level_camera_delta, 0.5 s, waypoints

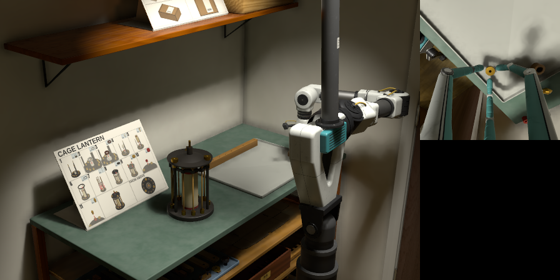R 392 1076 2340, 0 100 0, 32 0 95, 35, tips 0 -24 200, 20 11 200, -21 12 200. Base. Camera 1108, 0 38 92, 100 0 0

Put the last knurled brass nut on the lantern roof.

R500513500500500500501t500500500i500500500m500500500 B500500500
